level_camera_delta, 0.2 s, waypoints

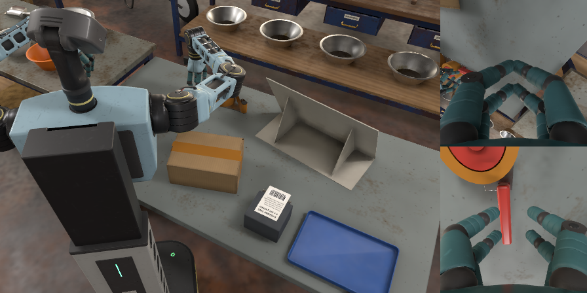R -105 958 1257, -1 100 -2, -27 -2 -96, 34, tips 18 -25 131, 19 25 131, -19 25 131, -19 -25 131. L -489 787 1115, 34 94 -3, -94 34 8, 0, tips 18 4 130, 19 -5 131, -19 -5 130, -19 4 131. Base. Camera 1839, -1 73 68, 100 1 0

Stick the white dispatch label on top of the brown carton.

R493484439486503506501t500500500i500500500m500500500r500500500 L500500500t500478486i500533476m500532476r500467475 B500500500
